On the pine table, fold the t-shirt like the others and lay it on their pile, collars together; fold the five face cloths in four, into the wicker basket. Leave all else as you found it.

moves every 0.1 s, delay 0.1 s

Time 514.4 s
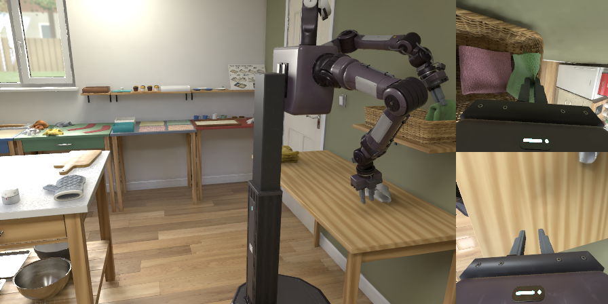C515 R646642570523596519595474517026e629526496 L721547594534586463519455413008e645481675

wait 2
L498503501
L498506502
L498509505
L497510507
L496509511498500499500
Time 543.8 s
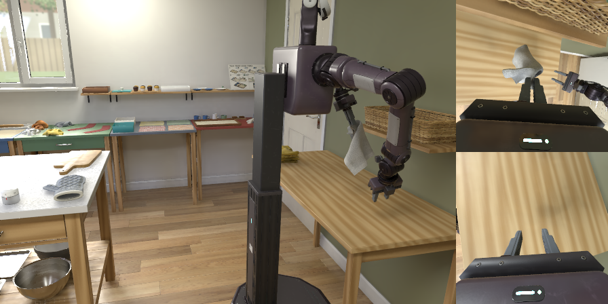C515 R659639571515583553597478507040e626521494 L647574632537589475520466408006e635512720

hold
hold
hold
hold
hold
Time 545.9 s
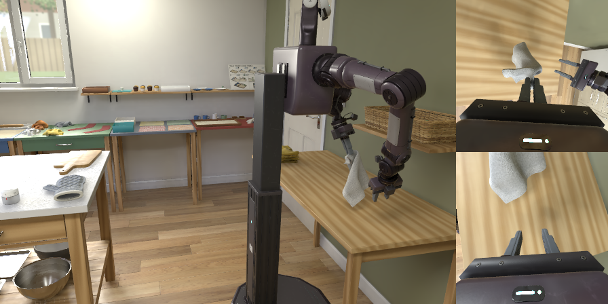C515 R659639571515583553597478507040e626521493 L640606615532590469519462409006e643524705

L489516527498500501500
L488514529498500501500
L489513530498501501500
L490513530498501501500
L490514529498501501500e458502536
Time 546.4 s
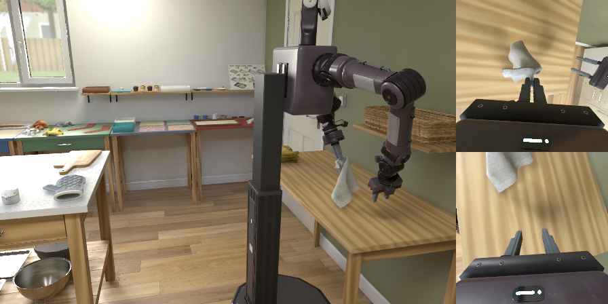C515 R659639571515583553597478507040e626521494 L634615629530590467519461410006e629526724

L490516527498501501500e450511533
L490519526498501500500e448513528
L490520526498501500500e450510522
L490521526498501500500e454507517
L491521524498501500500e459506512
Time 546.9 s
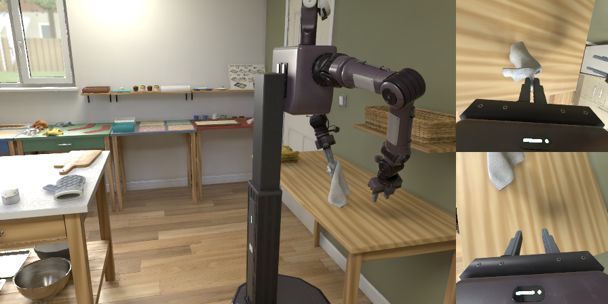C515 R659639571515583553597478507040e626521494 L629625644528589464519458411006e604530741

L492522523498501500500e466505507
L492523522498500500500e477502504
L492524521497500501500e488501501
L493525519e493502501
L493525518498501500500e496503500
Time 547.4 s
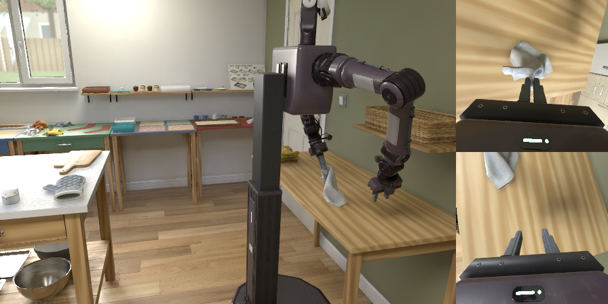C515 R659639571515583553597478507040e626521494 L625638657526588460519454413006e588532745

L493527517498501501500e493507499
L494527517498501501500e494510497
L494527515498501501500
L496525513498500500500
L496520509498500500500
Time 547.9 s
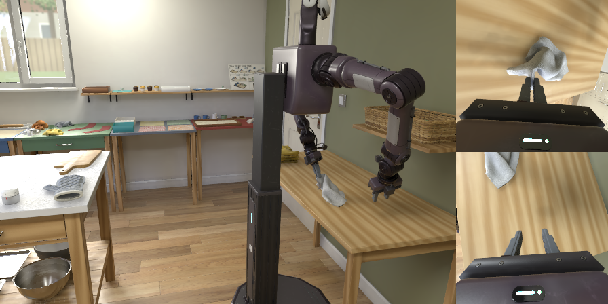C515 R659639571515583553597478507040e626521494 L622653666524586456518451414006e585536744

L497513506
L498506503
hold
hold
hold
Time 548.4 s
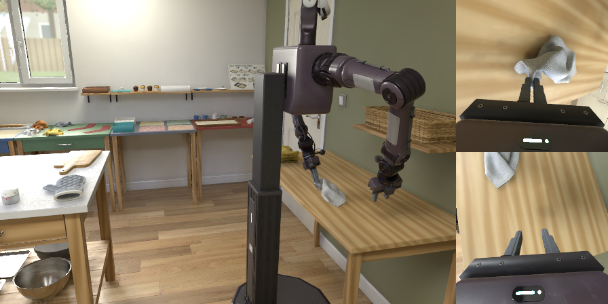C515 R659639571515583553597478507040e626521494 L621659669524586454518450415006e586539742

hold
L500500499
L501500499
hold
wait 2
R496500503498497499500
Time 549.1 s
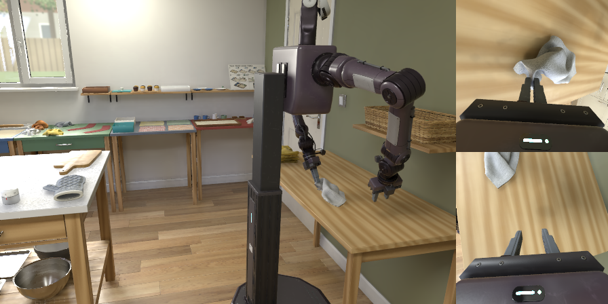C515 R659639571515583553597478507040e626521494 L621659669524586455518450415006e586539742

R494500508497494497500
R491500514496491496500
R488500518494487495500
R486500521493485493500
R485501522493484493500
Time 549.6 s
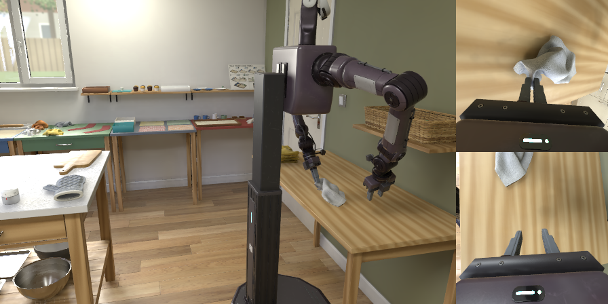C515 R655640577512587549593472526040e628523495 L621659669524586455518450415006e586539742

R485502521493484493500
R486501521493484493500
R486502520492484494500
R486502520492484494500
R487502520493484493500
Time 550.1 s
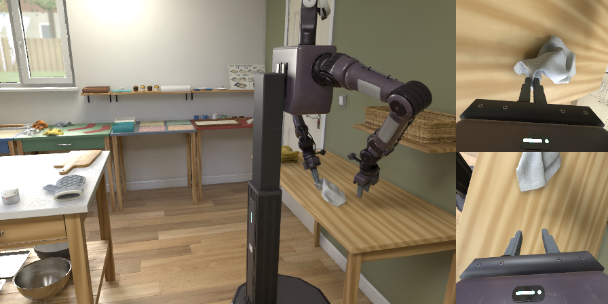C515 R647641589510591539576467556040e636530500 L621659669524586455518450415006e586539742

R486502520493484493500
R486503520493484494500
R486503519493484495500
R487503519493483495500e522515526
R487504519493483496500
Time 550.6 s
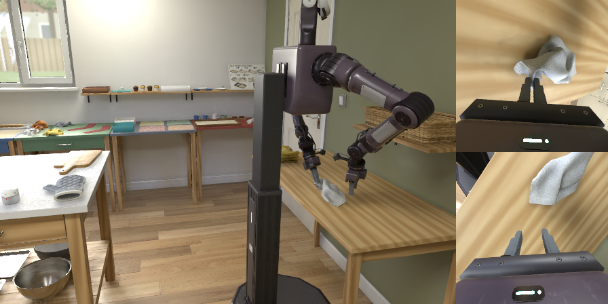C515 R640642600510595530551469581040e645539510 L621659669524586455518450415006e586539742

R487505518493483496500
R487505518493483496500
R487505517493483495500 L499499499
R488506517493483495500
R488506516493484496500
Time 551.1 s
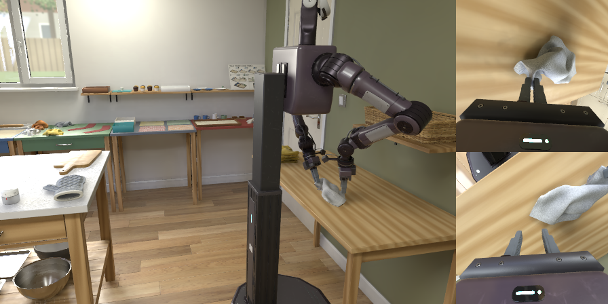C515 R634645610510597520519478596040e655548527 L621659669524586454518450415006e586539742

R490505515494486497500
R492504511495489497500
R494502507497492498500
R496501503499496499500
hold
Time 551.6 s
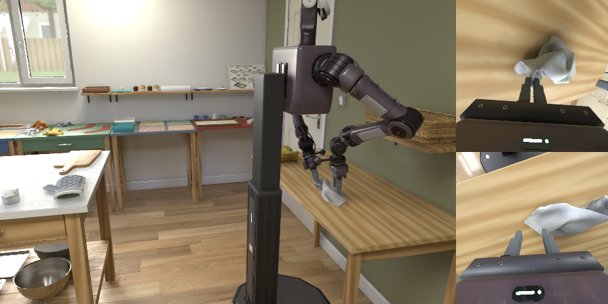C515 R630648617511598513496487599040e658555542 L621659669524586454518450415006e586539742

hold
hold
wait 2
R500500498
R500500497
hold
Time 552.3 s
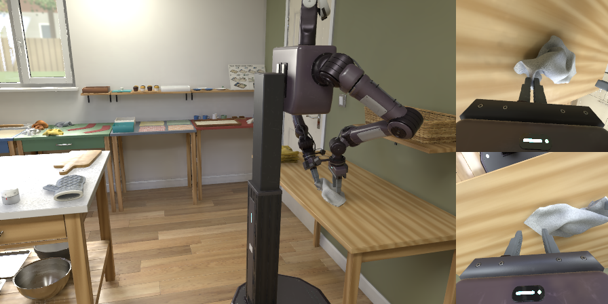C515 R630648617512598513496487599040e658555542 L621659669524586454518450415006e586539742

hold
hold
R500503499499500501500
R502507498499501502500
R504513498499502503500
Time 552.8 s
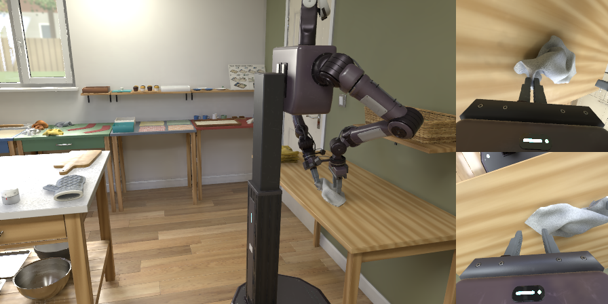C515 R630648617511599513496488599040e658555542 L621659669524586454518450415006e586539742

R505517498498502504500e501501505
R505518498498502504500e501502507
R504519498498502504500
R501519498498502505500
R500519498498502504500
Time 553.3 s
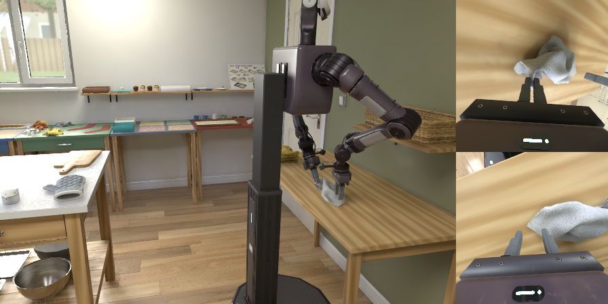C515 R633658616504600509501491600040e657557545 L621659669524586454518450415006e586539742

R500519499499501502500
R499518499
R500514499
R499509499
R499504499
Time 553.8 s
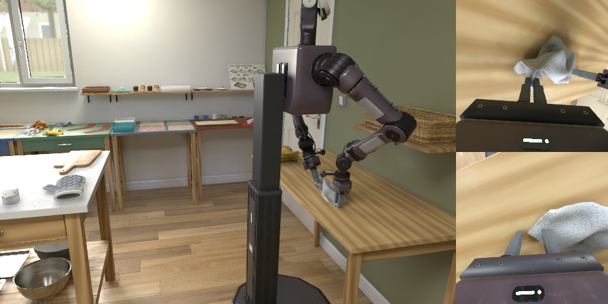C515 R633668616501600507503493600040e656560548 L621659669524586454518450415006e586539742

R499501499
hold
hold
R499501499500500500489
hold
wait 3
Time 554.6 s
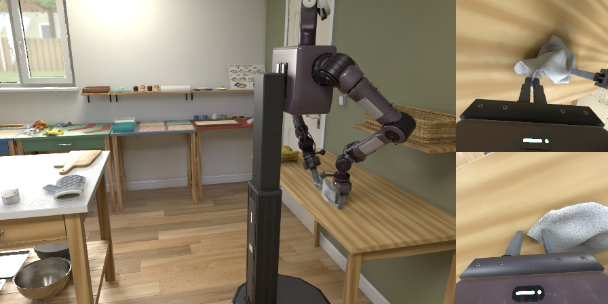C515 R633669616501600507503493600032e655560548 L621659669524586454518450415006e586539742

hold
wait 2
R499501497500500500490
R499501497500500500490
R499501498499500500490
hold
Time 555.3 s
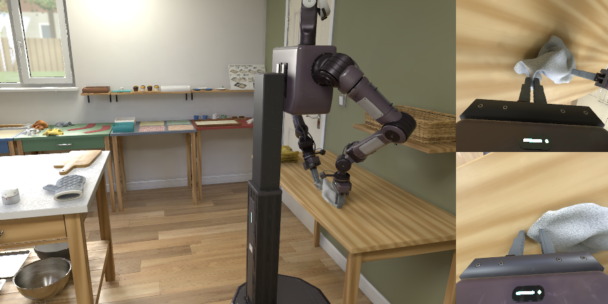C515 R633669616501600508503492600027e655560548 L621659669524586454518450415006e586539742

R500501497499500500495
hold
hold
hold
hold
hold
